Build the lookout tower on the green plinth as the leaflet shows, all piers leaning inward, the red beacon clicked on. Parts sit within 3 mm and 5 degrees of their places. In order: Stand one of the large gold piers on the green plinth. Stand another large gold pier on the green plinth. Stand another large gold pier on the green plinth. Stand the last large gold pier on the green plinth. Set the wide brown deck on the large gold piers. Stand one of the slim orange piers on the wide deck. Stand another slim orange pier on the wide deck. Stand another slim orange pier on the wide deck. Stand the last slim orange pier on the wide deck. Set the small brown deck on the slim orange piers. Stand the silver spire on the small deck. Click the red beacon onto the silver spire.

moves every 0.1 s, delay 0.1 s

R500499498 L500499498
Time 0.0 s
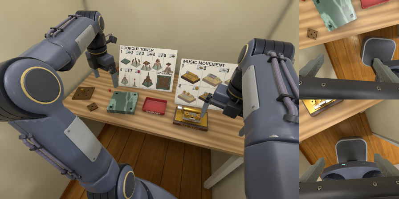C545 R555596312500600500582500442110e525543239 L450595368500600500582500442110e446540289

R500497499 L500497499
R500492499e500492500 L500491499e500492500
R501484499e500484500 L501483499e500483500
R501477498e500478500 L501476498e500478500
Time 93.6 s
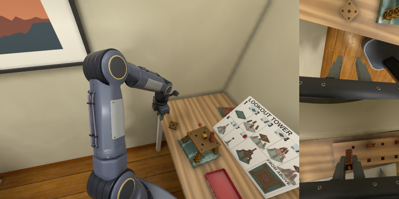C545 R695660243520597490519486403013e617567222 L512661369500600500537500407030e468553326

R467466532500491502500e481478500
R463468533500486503500e481479499
R462471534500482503500
R462474534500482503500
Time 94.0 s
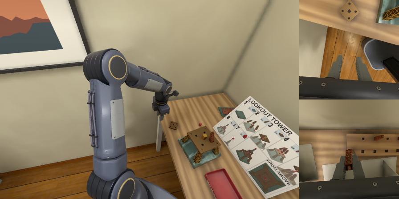C545 R682647256519598492534486407013e609558222 L512661369500600500537500407030e468553326

R459476535500481503500
R458477536500481502500
R459480536500481502500
R459482538500481502500
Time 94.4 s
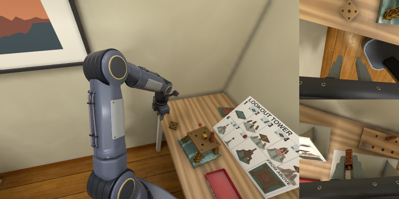C545 R666637271518598497558487419013e602552221 L512661369500600500537500407030e468553327

R460484538500481502500
R461486539501482502500
R461489542501481502500
R462492544501481501500
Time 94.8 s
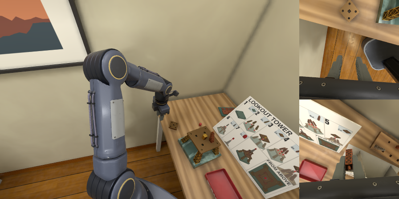C545 R650631287515599502577489437013e599550224 L512661369500600500537500407030e468553326

R463495545501481501500
R465498544501482501500
R464501545502481500500e505508522
R463503546502481500500e505509524
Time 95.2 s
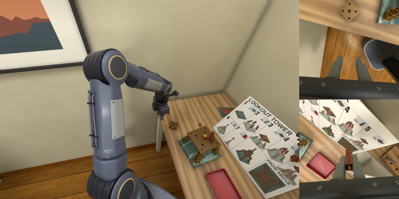C545 R635630305513599506591491460013e599552232 L512661369500600500537500407030e468553326

R462506543502481500500e503509526
R460507541502481499500e500509527
R458508538502481499500
R456509535502481499500
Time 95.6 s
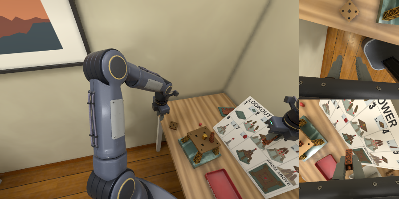C545 R619633323511599512599491486013e600555243 L512661369500600500537500407030e468553326

R454510532502481499500
R452510529502481499500
R450511527502482498500
R450513524502482498500
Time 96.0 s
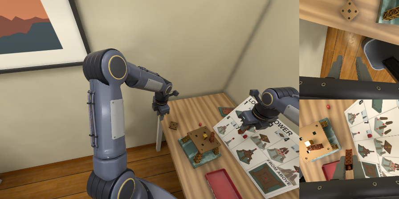C545 R601637337509598517599489513013e597558252 L512661369500600500537500407030e468553326

R450517522502483498500
R452521520502485499500
R459526516502490499500e492513525
R470530510501495500500
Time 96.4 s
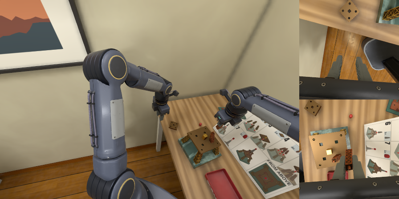C545 R580645346507598521593486534013e592562263 L512661369500600500537500407030e468553326

R483528505
R494520501
R499511499
hold
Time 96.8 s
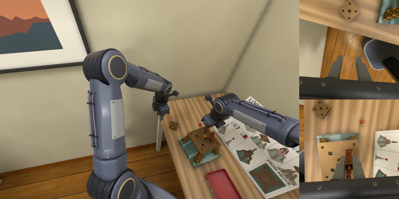C545 R574655348506598521592486537013e591565267 L512661368500600500537500407030e468553326

hold
hold
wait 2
R501499498
hold
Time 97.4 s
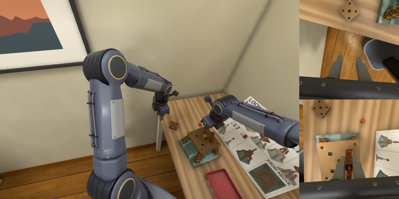C545 R574656348506597521592486536013e591565267 L512661368500600500537500407030e468553326

hold
R500500498
hold
hold
R500501498
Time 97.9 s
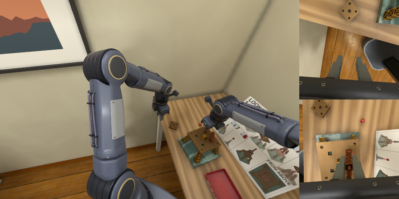C545 R574656348506597521592486536013e591565267 L512661368500600500537500407030e468553326

R500503497500500499500
R500505497
R499505498
R500505499
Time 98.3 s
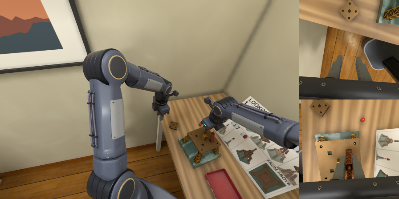C545 R574658347507597521592485536013e591565268 L512661368500600500537500407030e468553326

R500505499
R500506498
R500506498
R500504498
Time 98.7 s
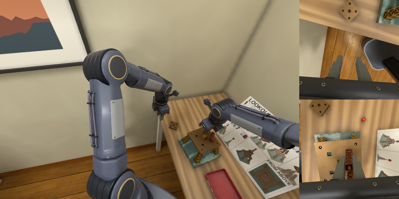C545 R574661347507597521592485536013e591566269 L512661368500600500537500407030e468553326

hold
hold
R500501498500500500510
R500501498500500500508
hold
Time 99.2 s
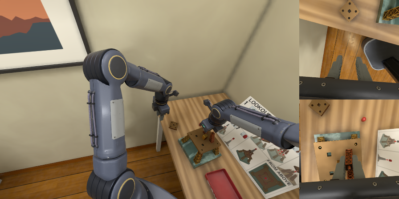C545 R574661347507597522592485536013e591566269 L512661369500600500537500407030e468553326

R500501499
R500497499
R499487497
R498475494500501500505
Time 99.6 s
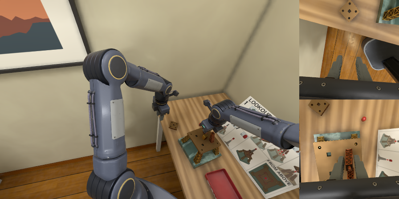C545 R574661347507597521592485536021e591565268 L512661368500600500537500407030e468553326

R502464487499503500500
R510459481499507501500
R524465473499511501500
R536476467499513501500
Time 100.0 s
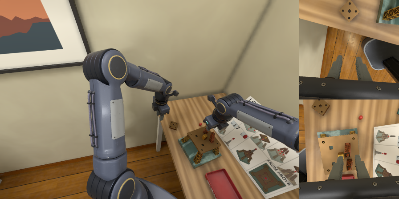C545 R577646342508598520594486530026e591558258 L512661368500600500537500407030e468553326

R544486464499514501500
R546490465499514501500e513491467
R546493465499515500500
R545494465499515500500
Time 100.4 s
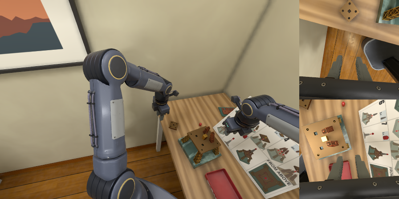C545 R595641328510598517599488511026e596553244 L512661369500600500537500407030e468553326

R546495465499515500500
R548496466499514500500
R547496467499514500500
R548495467499515500500
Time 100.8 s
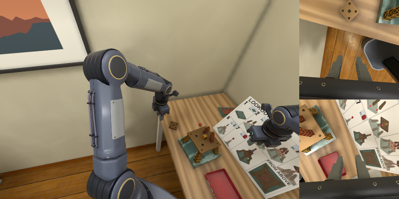C545 R614639314514598514599488490026e597550233 L512661369500600500537500407030e468553326

R548495467499515500500
R549496467500515500500
R548499466500515499500
R546502465500514499500
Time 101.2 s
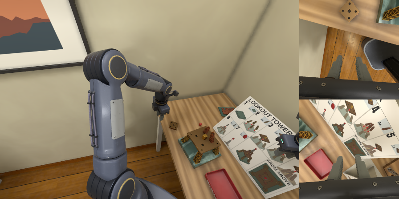C545 R634638301516598510595488470026e599550227 L512661369500600500537500407030e468553326

R544504463500514499500
R543506462500515499500
R542507462500515498500e510506491
R543508461500515498500
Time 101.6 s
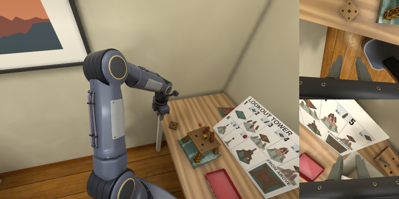C545 R652640286519598506586487451026e601551222 L512661369500600500537500407030e468553326

R542508460500514498500
R540509461500514499500
R539509460501514498500
R539510458501515498500
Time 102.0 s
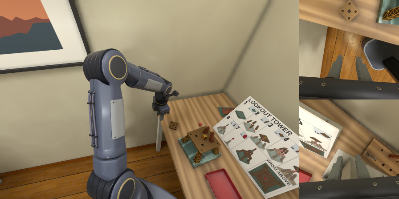C545 R670644270521598502574486434026e605555220 L512661369500600500537500407030e468553327

R537509457501515498500
R537510457501514498500
R535510456501514497500
R534511454501515497500
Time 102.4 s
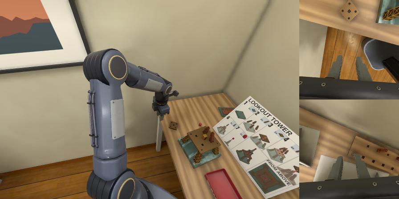C545 R686648253524597499558485420026e610559217 L512661369500600500537500407030e468553327

R530512455501514497500
R529515454501514497500
R525518456501514497500
R521520459501513498500
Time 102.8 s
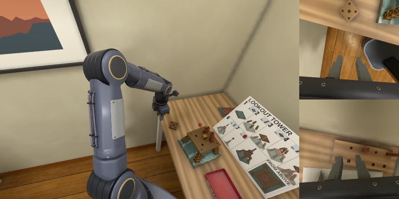C545 R698654234527596496540485410026e616565214 L512661369500600500537500407030e468553327

R515523467501511498500
R510526474501510498500
R506528482501509497500
R504528486501508497500
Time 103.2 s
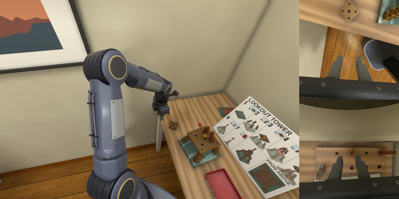C545 R705664222528596493525485404026e621572213 L512661369500600500537500407030e468553327

R501523493
R499516496
R499507498
R499501499500501500500
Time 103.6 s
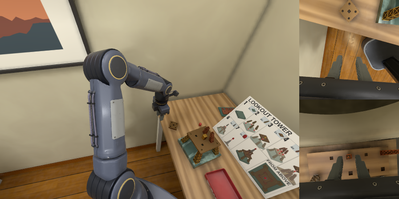C545 R706673219530595492520486403026e623575213 L512661369500600500537500407030e468553327

hold
R498499500500500500500
R499501500
R499509499
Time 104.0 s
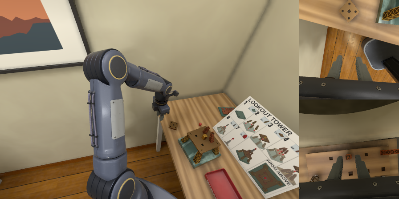C545 R706674219529595492519485403026e623575213 L512661369500600500537500407030e468553327

R499519498e508513498
R499526497
R500526497
R500521497
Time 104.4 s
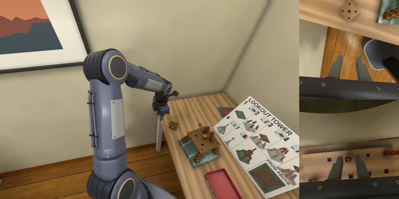C545 R706682218529595492519486403026e626581213 L512661369500600500537500407030e468553327

R499513498
R499506499
hold
hold
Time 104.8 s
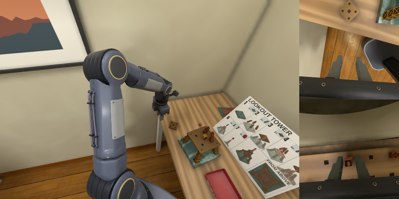C545 R706688218529595492519485403026e627583213 L512661369500600500537500407030e468553327

R499498499500500500473
hold
hold
hold
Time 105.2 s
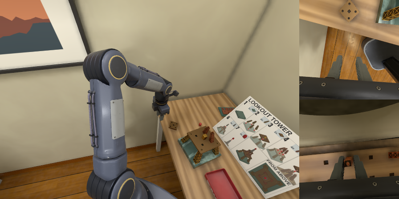C545 R706687217529595492519485403014e627583212 L512661369500600500537500407030e468553327

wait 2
R499497500
R499489500
R499479501
R498470504
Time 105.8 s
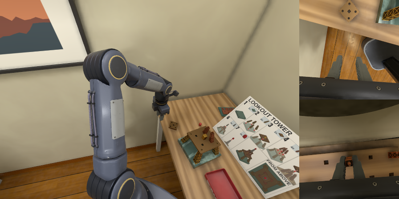C545 R706685218529595491519485403014e626581212 L512661369500600500537500407030e468553327

R498465507
R497463511
R495464514
R493465518
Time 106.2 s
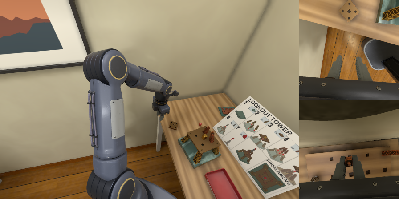C545 R706671221529595492519486403014e622573214 L512661369500600500537500407030e468553327

R491466521
R487465526
R482465530
R477466536
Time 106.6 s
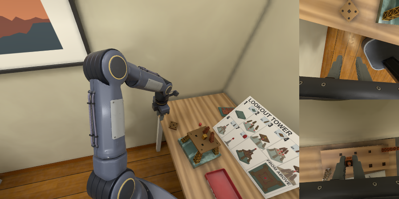C545 R701657231529595492519485403014e615565217 L512661369500600500537500407030e468553327

R473470539
R469474541
R467477542
R464480542500499500500
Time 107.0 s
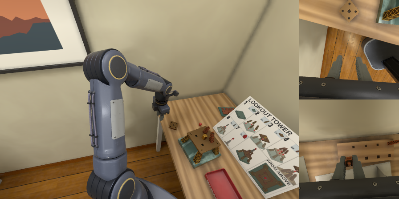C545 R690646247529595491519485403014e607556222 L512661369500600500537500407030e468553327

R463484541e485488506
R462486541500498500500
R461487541
R460489541500498500500
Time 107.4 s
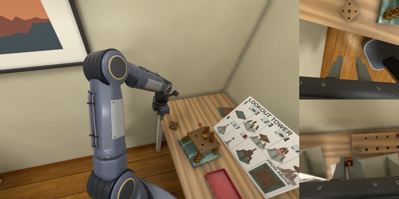C545 R675639264530595492521485403014e601551224 L512661369500600500537500407030e468553327

R458491540500498501500
R458492539501498501500
R457493539501498500500
R456495536500498500500
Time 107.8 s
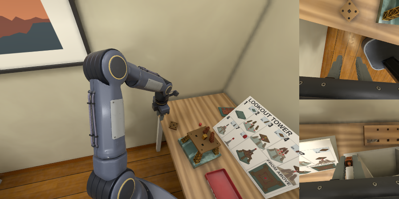C545 R658636281530595493524486404014e596549229 L512661369500600500537500407030e468553326

R455496534500498500500
R451497533500498500500
R450498530500498500500
R449500527500498501500
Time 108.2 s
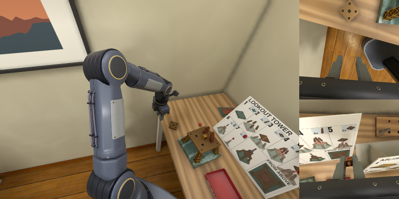C545 R639634295530595494526485405014e591547234 L512661369500600500537500407030e468553326

R448502524500498501500
R447504521500498500500
R446505520500498500500
R447506520500498500500e492502517
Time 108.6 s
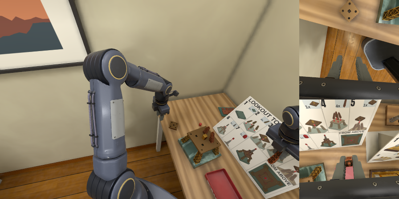C545 R618636305531595494529485405014e586546239 L512661369500600500537500407030e468553326

R447508522500498501500
R449508524500498500500
R451508526501498500500
R452509528501498500500
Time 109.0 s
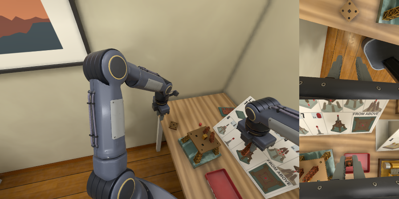C545 R597639315531595495531485406014e582548249 L512661369500600500537500407030e468553326

R453512530500498501500
R453515531500498500500
R458519529500498500500
R466525523501498500500
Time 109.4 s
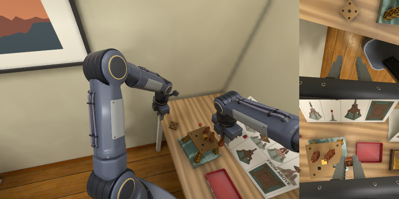C545 R577644328531595496534485407014e573553264 L512661369500600500537500407030e468553326

R477528517501498501500
R489524508
R497517502
R500508499
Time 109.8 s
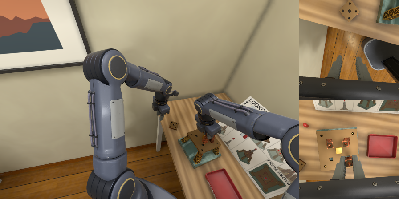C545 R569655334530595497536485408014e570558271 L512661368500600500537500407030e468553326

hold
hold
hold
R501500498
R501502498499500499500
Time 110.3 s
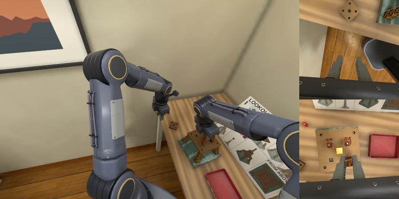C545 R569656334530595497536486408014e570559272 L512661369500600500537500407030e468553326

R502504498498500499500
R501505499
R501506499
R500506499
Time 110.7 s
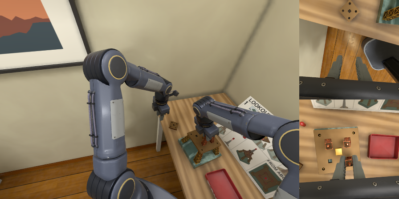C545 R569659334531595495536483408014e570560274 L512661369500600500537500407030e468553326

R500505498
R499505498
R499505498
R500503499
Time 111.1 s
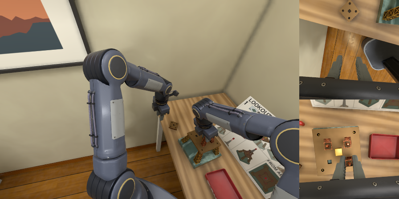C545 R569661334531595495536484408014e569561274 L512661369500600500537500407030e468553326

hold
hold
R500499499
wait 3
R500499498500500500510
R500499498500500500507
hold
hold
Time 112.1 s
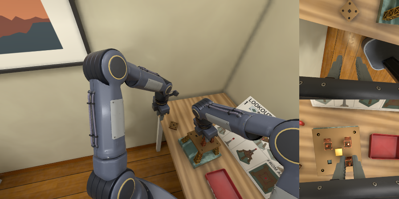C545 R569661334531595495536483408014e569561274 L512661369500600500537500407030e468553326

hold
hold
hold
R501492501
R502480503500500500510
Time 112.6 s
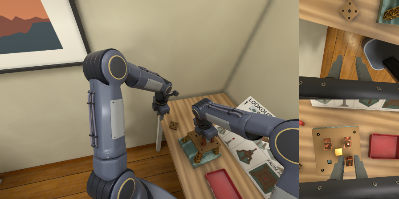C545 R569661334531595495536483408021e570561274 L512661369500600500537500407030e468553326

R507466502501500501500
R514456497
R526457486502501500500
R535467475502502500500
